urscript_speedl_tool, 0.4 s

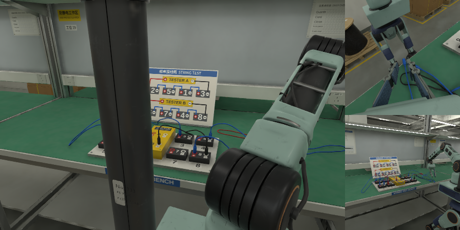R 345 433 612, -50 65 -57, -75 0 66, 28. Base. Camera 1357, 0 37 93, 100 1 0

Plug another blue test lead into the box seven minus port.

speedl(in_tool([-0.014, 0.006, 0.093, -0.03, 0.01, 0.05]), a=5)
rq_move(218)
set_base([0.000, 0.000, 0.000])
